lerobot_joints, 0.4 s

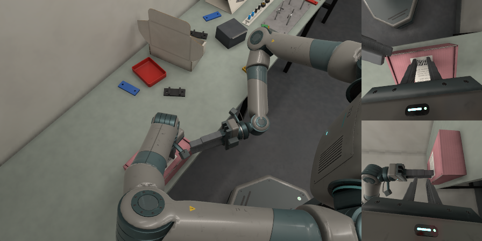R joints 64 29 -119 129 133 67 -160, 499 62 930, 71 70 -7, -13 4 -99, 30. L joints 103 26 -124 106 93 -60 62, 571 129 883, 1 0 -100, 24 97 0, 34. Torso joints 723. Base. Camera 369 465 1825, 21 -47 -86, -91 -42 1
{"right_j1.pos": 63.7, "right_j2.pos": 29.3, "right_j3.pos": -118.8, "right_j4.pos": 129.2, "right_j5.pos": 133.1, "right_j6.pos": 67.3, "right_j7.pos": -159.9, "right_grip.pos": 24, "left_j1.pos": 102.7, "left_j2.pos": 26.4, "left_j3.pos": -123.6, "left_j4.pos": 106.2, "left_j5.pos": 93.5, "left_j6.pos": -60.2, "left_j7.pos": 61.7, "left_grip.pos": 27, "t1.pos": 723.2, "forward.pos": 0.0, "left.pos": 0.0, "turn_left.pos": 0.0}

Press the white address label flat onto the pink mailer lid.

{"right_j1.pos": 64.4, "right_j2.pos": 29.7, "right_j3.pos": -118.7, "right_j4.pos": 130.6, "right_j5.pos": 134.0, "right_j6.pos": 67.7, "right_j7.pos": -160.6, "right_grip.pos": 31, "left_j1.pos": 104.0, "left_j2.pos": 27.0, "left_j3.pos": -122.8, "left_j4.pos": 106.6, "left_j5.pos": 95.2, "left_j6.pos": -61.3, "left_j7.pos": 60.8, "left_grip.pos": 27, "t1.pos": 722.5, "forward.pos": 0.1, "left.pos": 0.0, "turn_left.pos": 0.0}
